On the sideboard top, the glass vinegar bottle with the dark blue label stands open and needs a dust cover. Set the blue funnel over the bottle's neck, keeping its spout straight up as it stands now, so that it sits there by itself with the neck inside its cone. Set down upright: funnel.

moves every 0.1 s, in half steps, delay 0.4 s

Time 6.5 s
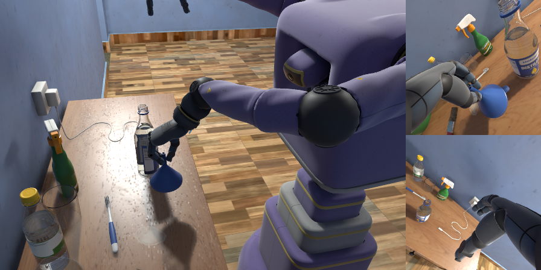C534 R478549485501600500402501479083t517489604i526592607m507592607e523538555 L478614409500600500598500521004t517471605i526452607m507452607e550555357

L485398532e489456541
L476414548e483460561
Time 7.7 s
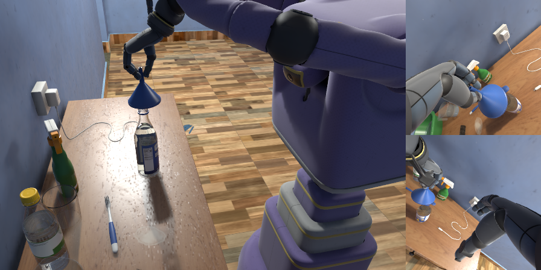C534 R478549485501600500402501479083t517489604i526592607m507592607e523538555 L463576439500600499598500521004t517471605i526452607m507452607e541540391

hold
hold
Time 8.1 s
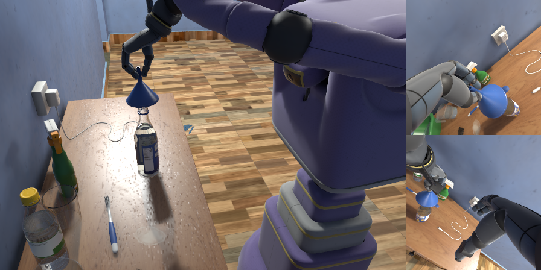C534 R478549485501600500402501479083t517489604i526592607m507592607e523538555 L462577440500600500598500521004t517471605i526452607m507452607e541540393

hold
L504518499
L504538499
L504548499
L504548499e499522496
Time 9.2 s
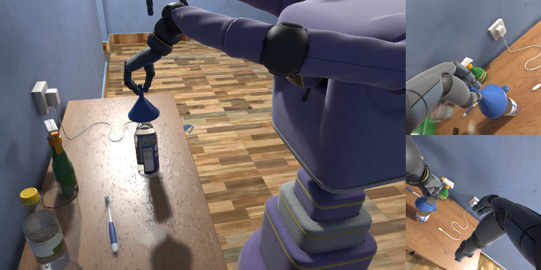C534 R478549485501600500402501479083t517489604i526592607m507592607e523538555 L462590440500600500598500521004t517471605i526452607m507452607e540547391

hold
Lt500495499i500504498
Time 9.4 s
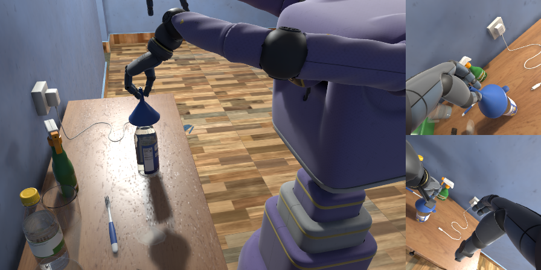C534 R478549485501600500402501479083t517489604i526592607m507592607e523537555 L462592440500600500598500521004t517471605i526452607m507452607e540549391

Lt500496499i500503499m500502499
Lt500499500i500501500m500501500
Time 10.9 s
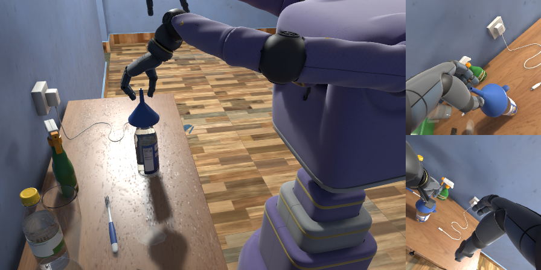C534 R478549485501600500402501479083t517489604i526592607m507592607e523537555 L462590440500600500598500521047t517490606i526428607m507428607e540548391

L546424507e511458485
L546440507e512462487
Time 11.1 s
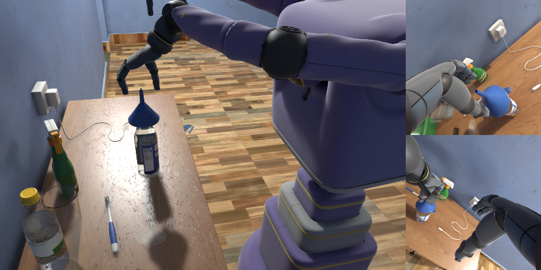C534 R478549485501600500402501479083t517489604i526592607m507592607e523537555 L462583440500600500598500521080t517508605i526412607m507412607e540545392

L538458504
L527470504
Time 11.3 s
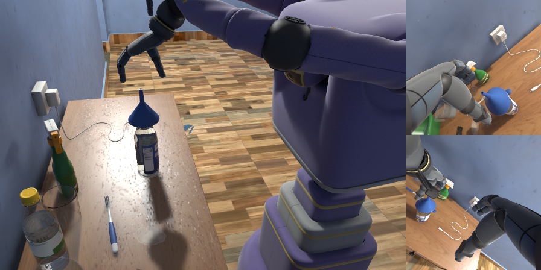C534 R478549485501600500402501479083t517489604i526592607m507592607e523537555 L466574441500600500598500521083t516511604i526409607m507409607e541540391

L515484500
L506492500
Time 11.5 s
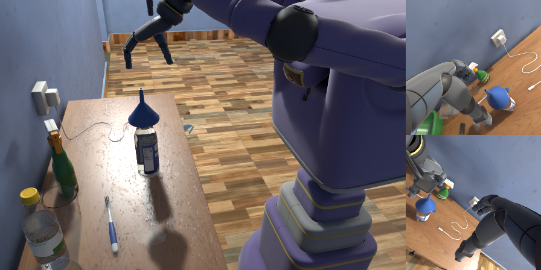C534 R478549485501600500402501479083t517489604i526592607m507592607e523538555 L471568442500600500598500521083t516511604i526408607m507408607e543536389

hold
hold
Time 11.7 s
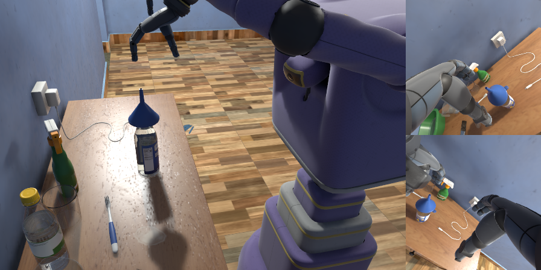C534 R478549485501600500402501479083t517489604i526592607m507592607e523538555 L474564443500600499598500521083t516511604i526408607m507408607e543534388

L504498499
hold
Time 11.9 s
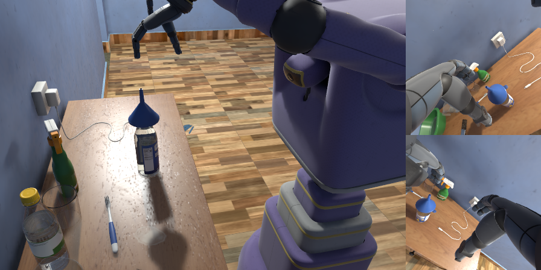C534 R478549485501600500402501479083t517489604i526592607m507592607e523538555 L474564443500600500598500521083t516511604i526408607m507408607e543534388

hold
hold
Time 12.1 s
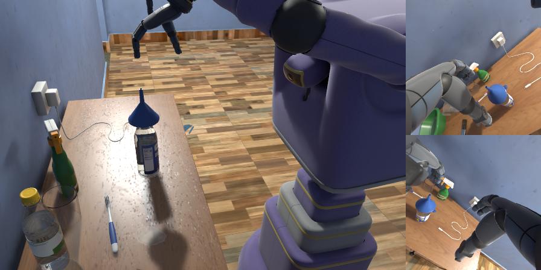C534 R478549485501600500402501479083t517489604i526592607m507592607e523538555 L474564443500600500598500521083t516511604i526408607m507408607e543534388

hold
hold
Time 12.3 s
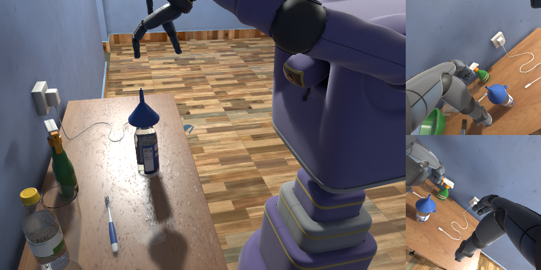C534 R478549485501600500402501479083t517489604i526592607m507592607e523538555 L474564443500600500598500521083t516511604i526408607m507408607e543534388

hold
hold
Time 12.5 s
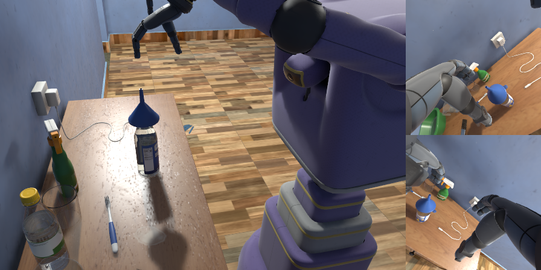C534 R478549485501600500402501479083t517489604i526592607m507592607e523538555 L474564443500600500598500521083t516511604i526408607m507408607e543534388

hold
hold
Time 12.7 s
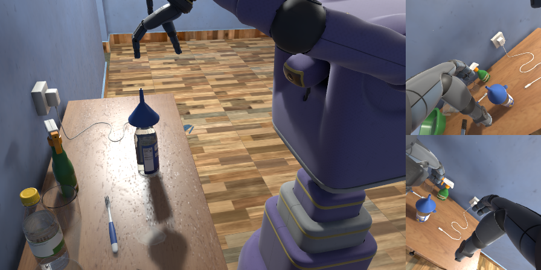C534 R478549485501600500402501479083t517489604i526592607m507592607e523538555 L474564443500600500598500521083t516511604i526408607m507408607e543534388

done
